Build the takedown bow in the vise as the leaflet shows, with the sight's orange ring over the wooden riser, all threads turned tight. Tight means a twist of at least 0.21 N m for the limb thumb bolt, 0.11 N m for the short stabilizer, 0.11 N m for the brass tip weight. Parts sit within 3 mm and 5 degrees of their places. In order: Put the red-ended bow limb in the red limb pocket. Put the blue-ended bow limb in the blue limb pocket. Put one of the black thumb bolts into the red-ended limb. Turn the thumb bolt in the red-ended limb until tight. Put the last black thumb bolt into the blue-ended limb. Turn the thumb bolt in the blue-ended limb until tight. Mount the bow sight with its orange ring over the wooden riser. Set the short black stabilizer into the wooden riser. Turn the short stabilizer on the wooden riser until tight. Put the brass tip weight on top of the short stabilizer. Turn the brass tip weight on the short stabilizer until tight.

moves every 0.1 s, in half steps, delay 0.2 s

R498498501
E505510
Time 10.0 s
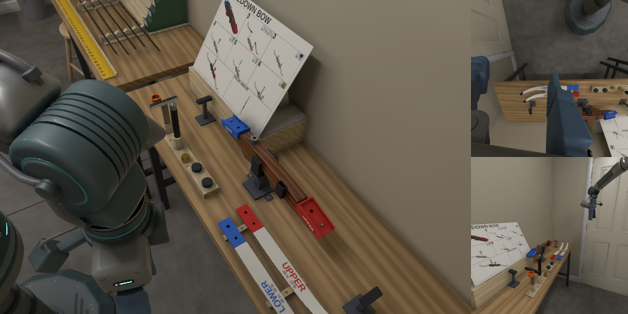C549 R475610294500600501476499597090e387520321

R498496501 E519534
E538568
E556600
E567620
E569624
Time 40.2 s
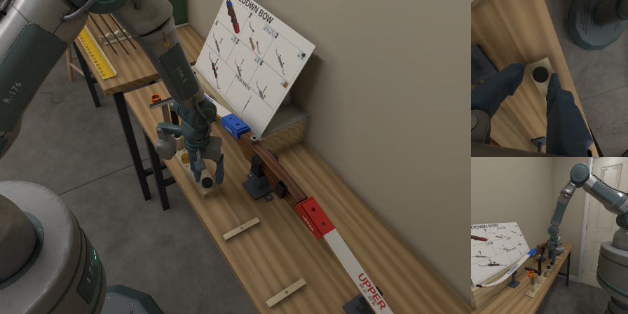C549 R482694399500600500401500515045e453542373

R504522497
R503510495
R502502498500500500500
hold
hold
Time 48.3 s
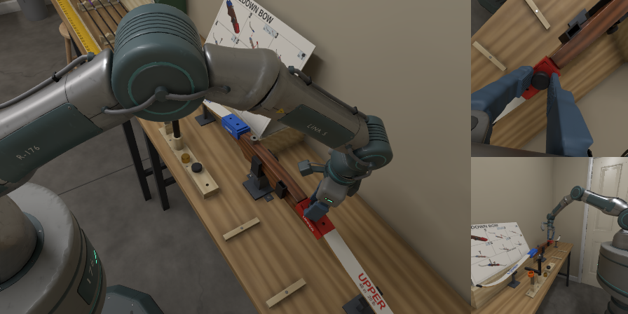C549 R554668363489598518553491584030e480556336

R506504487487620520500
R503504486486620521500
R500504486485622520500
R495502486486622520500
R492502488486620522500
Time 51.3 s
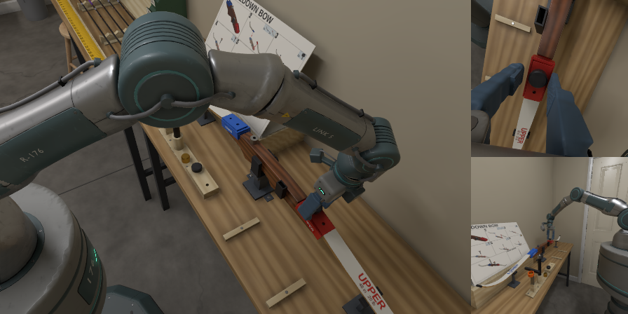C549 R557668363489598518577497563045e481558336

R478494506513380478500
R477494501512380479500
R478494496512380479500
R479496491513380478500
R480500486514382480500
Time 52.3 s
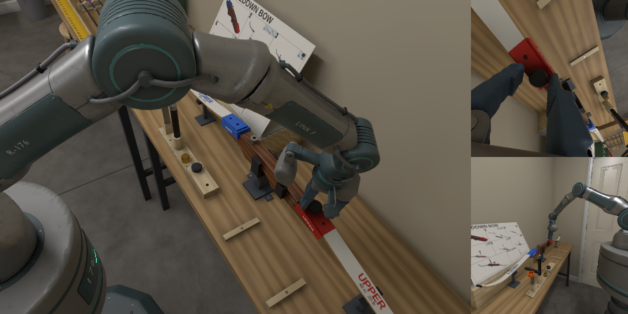C549 R548667360489598519403485521045e477550335

R504502482512380477500
R508502482512382477500
R513502487512382477500
R516502490511388480500
R509498499508428486500
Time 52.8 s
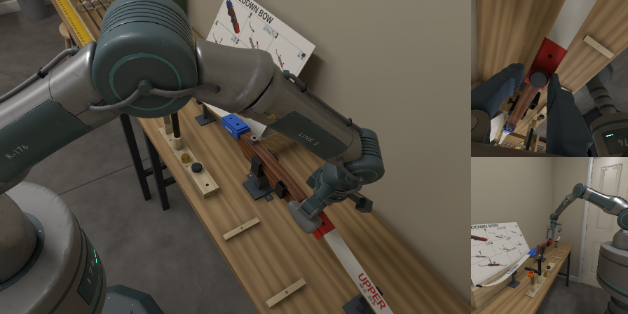C549 R550668355490598519436508424045e478551333

R504496505502472495460
R498496507500496498460
R499498504500502500460
R499498502500502500460
R498498500500500500490
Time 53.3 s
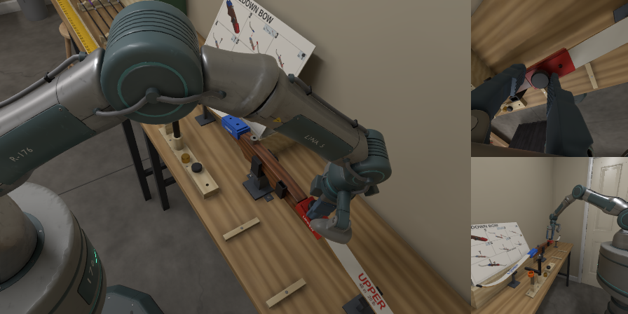C549 R552668355489598518475515404042e479553333

R498498500502500500490
R496498501500510500490
R493496504496550507500
R487496507492592517500
R485494510488614520500
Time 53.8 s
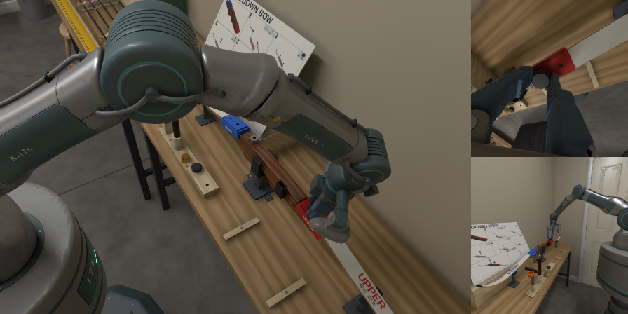C549 R552668356489598518468514406030e479553333

R487494513488620522500
R490494516488620521500
R494494518489620522500
R496494518489620522500
R501494518488620521500
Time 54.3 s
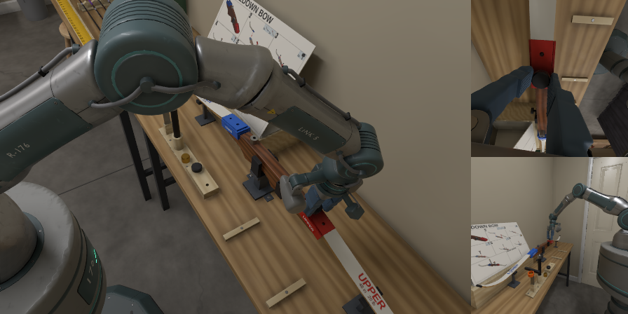C549 R549668358489598518405495469030e478551334

R504496516489620520500
R508496514488620520500
R511496512487620521500
R513496510488620521500
R515498507488620521500
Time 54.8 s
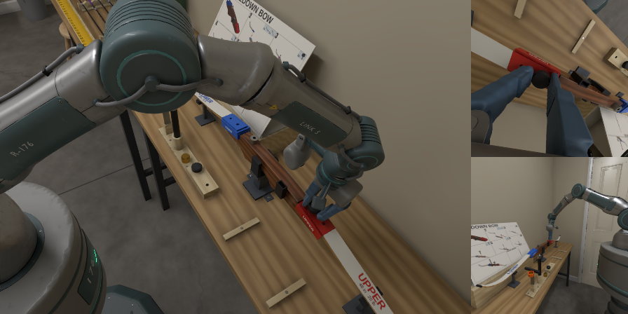C549 R550667362489598518440479578030e478552336

R514498503487620521500
R514498500488620521500
R513500494486620520500
R512500492486620520500
R510500489487620520500
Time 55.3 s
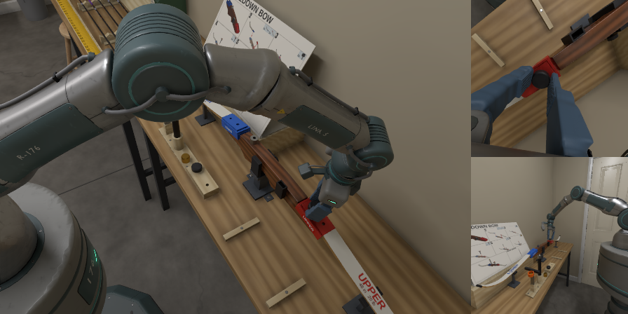C549 R554668363489598519545488588030e480555336

R507500487487620521500
R504500486486618522500
R499500485486618523500
R496500485486620523500
R492500487486620522500
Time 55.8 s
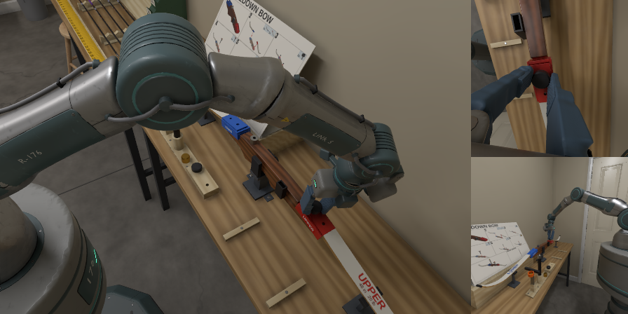C549 R557669359489598519599510501030e481557335

R489498487487620524500
R486498490486620523500
R484498493489612523500
R489498495493572515500
hold
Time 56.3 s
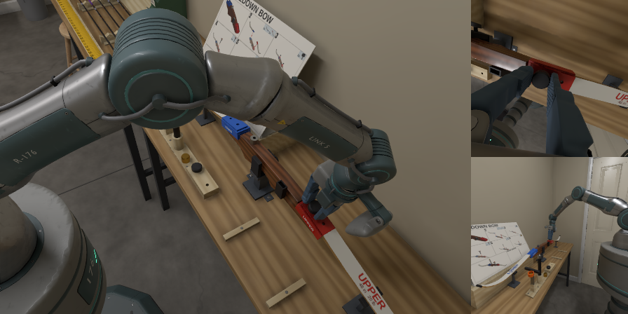C549 R555669356490598518553521418030e480555333

hold
hold
R498498501502500501515
hold
hold
R498498501
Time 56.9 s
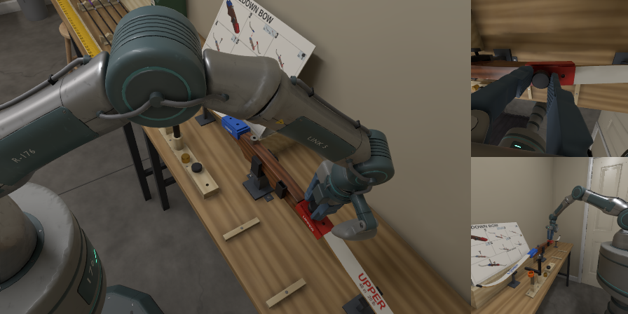C549 R554669356490598518523520405031e480554333

R502498501503474497500
R510498501507428487500
R516498503511394480500
R513498509512382477500
R509496518514380477500
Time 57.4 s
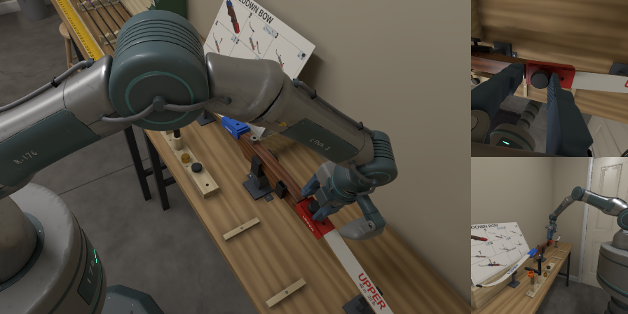C549 R555669356489598519545522413045e481556333

R505494519515380476500
R500494520514382478500
R496494519514382479500
R492494520514380478500
R490492518514380477500
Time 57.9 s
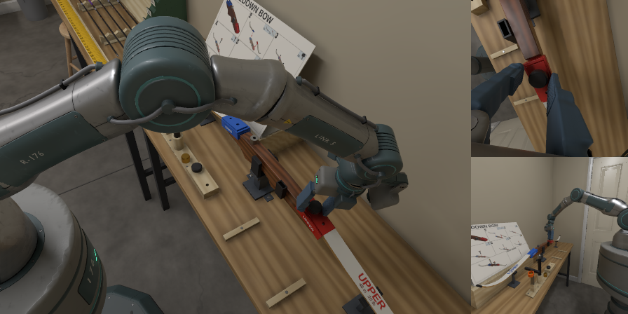C549 R558669360489598519599510502045e482558335

R484492514513380478500
R480494512513380477500
R479494509514380479500
R477494504514382478500
R479496496514382479500
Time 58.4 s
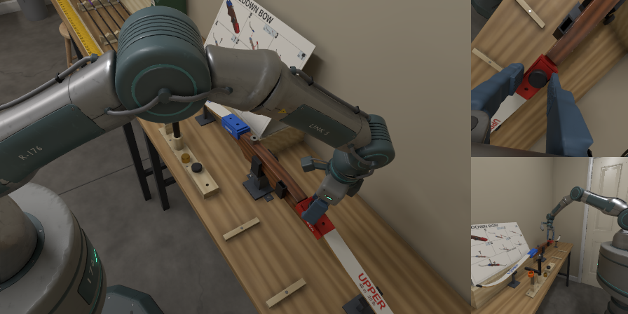C549 R555668364490598518543488589045e480556337

R478496492512380478500
R480496489513380478500
R482498487513380478500
R485500483513380477500
R489500480512380477500
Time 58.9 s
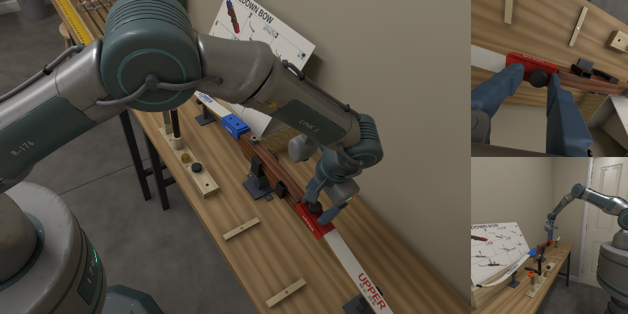C549 R550667363489598519439479576045e478552336

R494500479512380479500
R497500480513380478500
R502502482514380478500
R506504481513382478500
R512502484513382477500
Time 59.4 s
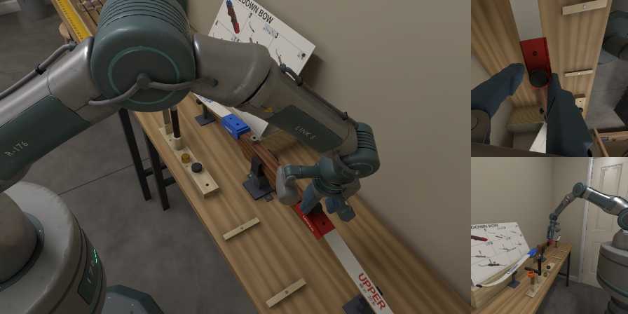C549 R548668358490598519403494478045e477550334

R514502488513380477500
R512500496509406482500
R506498504505452491500
R502496508501488496460
R499496504500500498460
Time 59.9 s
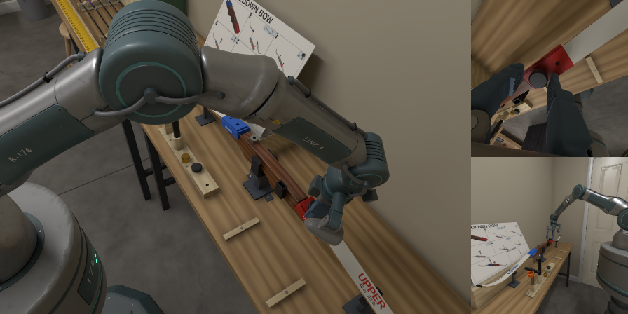C549 R551669355489598519468515406045e479553332

R497496503500502500460
hold
R498496500500500500469
hold
R494496501499526504500
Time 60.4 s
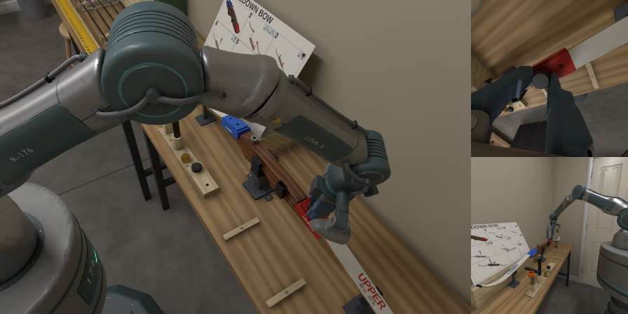C549 R552669356489598518474515405030e479553333

R489496505493572512500
R486494509489606518500
R486494512489618522500
R489494515489620522500
R492494517489620522500
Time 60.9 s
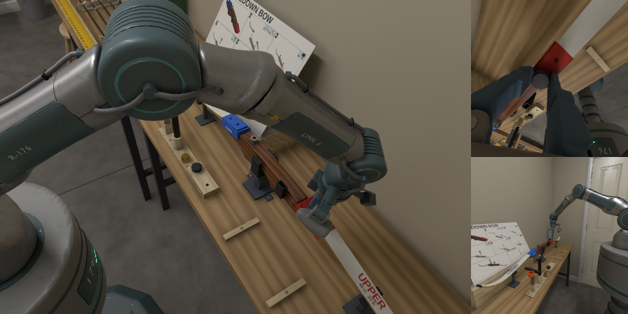C549 R550669356490598518435507425030e478552333

R494494517488620521500
R498494518489620522500
R503494518489620520500
R506496517489620520500
R509496513489620522500
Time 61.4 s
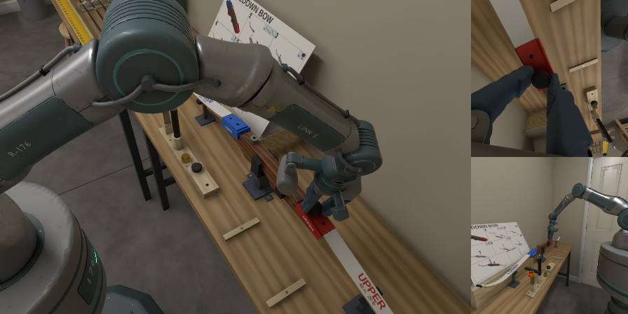C549 R549668360489598518404485523030e478551335

R512496511488620520500
R514498508487620520500
R515498505488620521500
R514498501487620520500
R514500498486620520500
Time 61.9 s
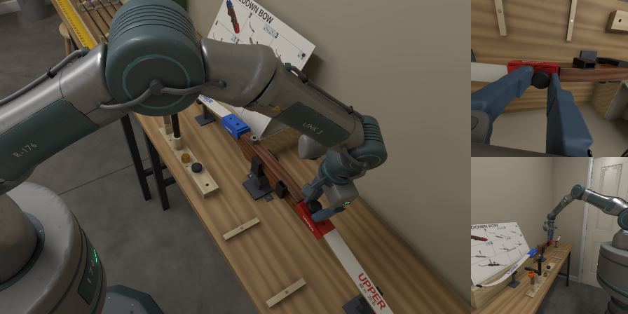C549 R551668363489598518470479593030e479554337

R513500493486620520500
R511500490487620519500
R508500488486620521500
R506500487485620522500
R502500486485620522500
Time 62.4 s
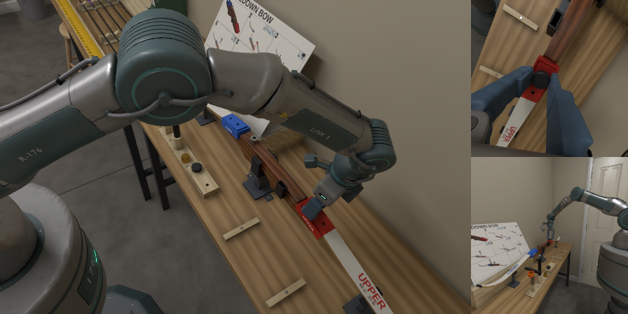C549 R556668362489598519579497561030e481557336

R497500485487620522500
R494500486486620522500
R490500486487620522500
R488498488486620522500
R485498491486618524500
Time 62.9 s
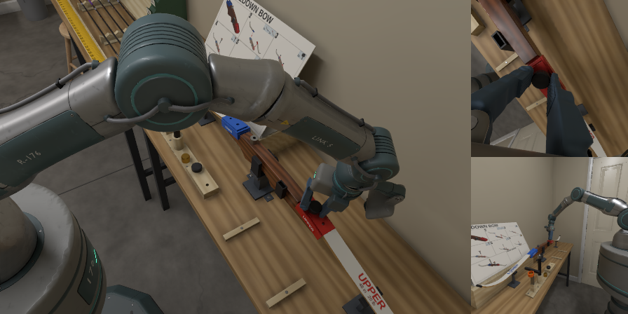C549 R556669358490598519589518458030e481557334

R487498494489592520500
R492498498495548511500
hold
hold
hold
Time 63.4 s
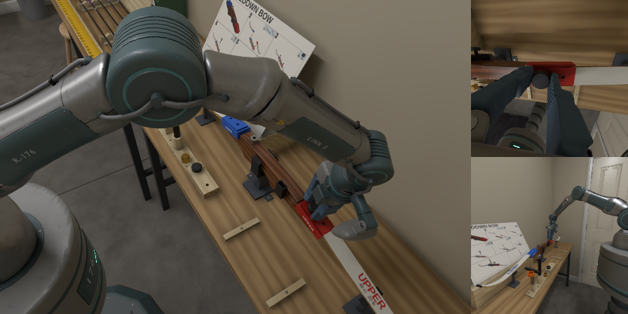C549 R554669356490598518523520405030e480555333

R498498500502500500515
hold
hold
hold
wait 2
R496496501
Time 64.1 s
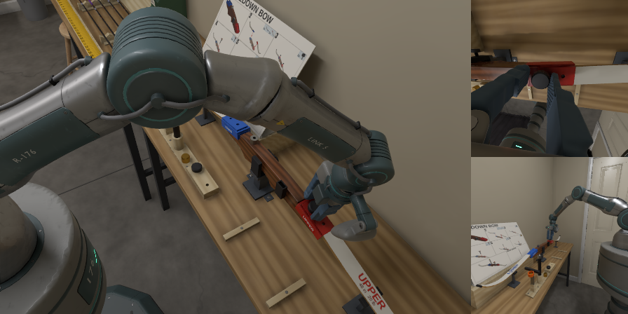C549 R554669356490598519522520405045e480555333

hold
R502496500501474494500
R510498500508428485500
R515500505512392481500
R513498509513382480500
R510496516514380477500
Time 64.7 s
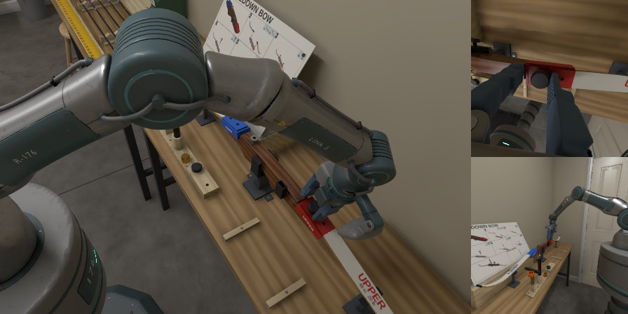C549 R555669356490598519544521413045e481555333

R505494519514380476500
R500494520513380476500
R496494521513382477500
R494492520514382478500
R488492518513380478500
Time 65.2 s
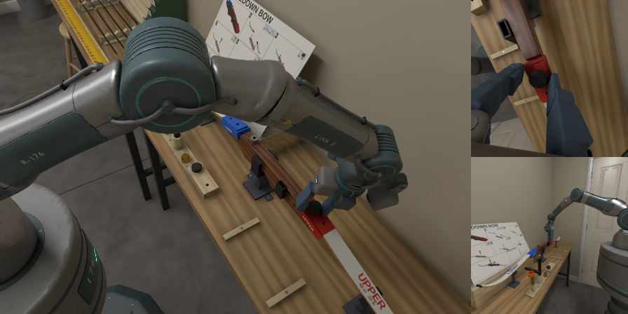C549 R558669360489598518599510502045e482558335

R484492514513380478500
R480494512513380477500
R479494506514380479500
R477494502514380478500
R477496499514380479500
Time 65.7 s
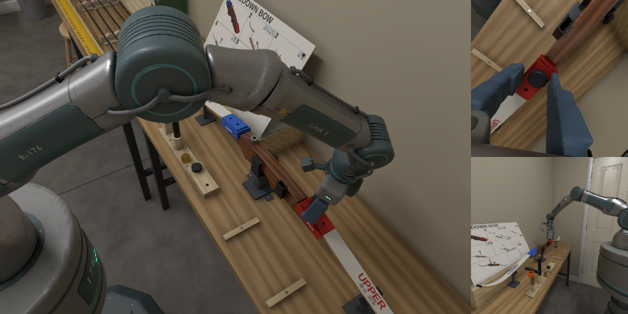C549 R555668364490598518553490584045e480556337

R478496494512380478500
R480498489513380479500
R482498487513382478500
R485498483513382477500
R489498480514380479500
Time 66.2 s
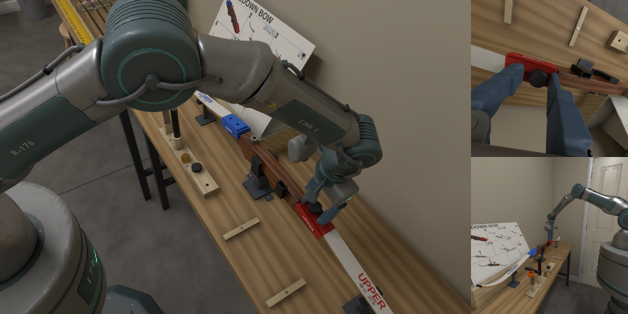C549 R550668363489598519439479576045e478552336

R495502480512380479500
R499504480513380478500
R502502480514380478500
R506502481513380478500
R511502485513380477500
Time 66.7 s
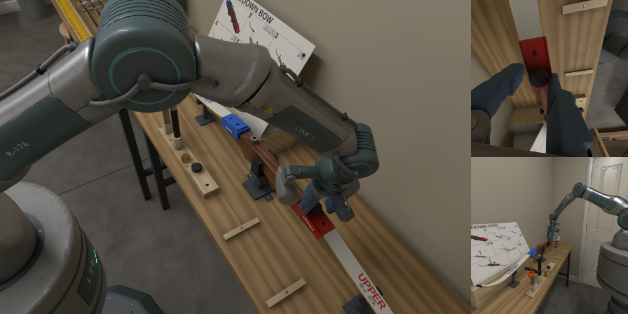C549 R548668359489598519403494478045e477550334

R514502488513380477500
R513498494511408481500
R506496504504454489500
R500496506501488496460
R497498505500498500460
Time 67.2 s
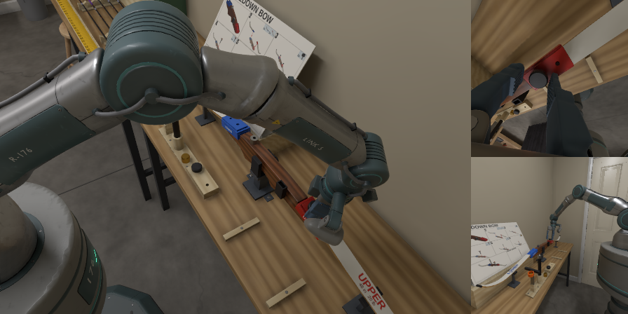C549 R551669355489598519468515406045e479553332

R498498500500500500460
R498498500500500500490
R494498501497528505490
R489496505493574512490
R486496509489606518500
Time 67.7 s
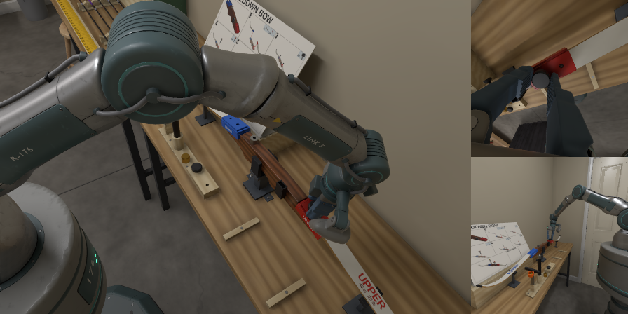C549 R552669356489598518475515404030e479553333

R486496512489618522500
R489494515488620523500
R491494516489620522500
R495494515488620521500
R499496516488620522500
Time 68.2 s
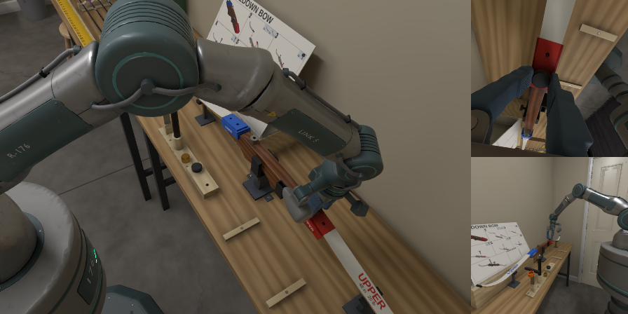C549 R549668358490598518409498459030e478551334

R503496516489620522500
R504496515489620521500
R506496512489620522500
R509498511488620520500
R512498507489620521500
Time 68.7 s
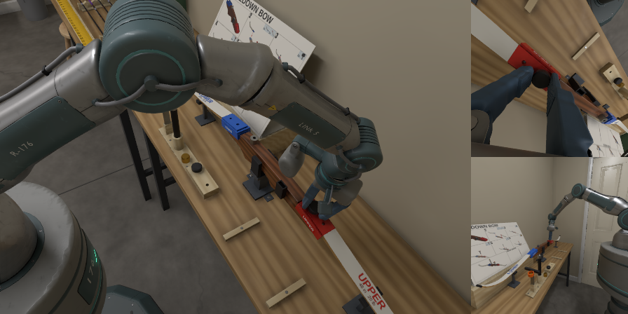C549 R550668362489598518424480562030e478552336

R514498504488620521500
R512500501487620520500
R512500498488620520500
R511500495488620521500
R509500491488620521500
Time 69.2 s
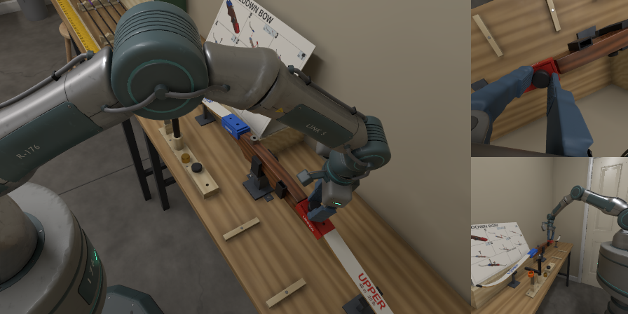C549 R554668363489598518524485596030e480555336

R507500489486620521500
R504500488487620520500
R500500487487620523500
R497500487487622522500
R494500486486622522500
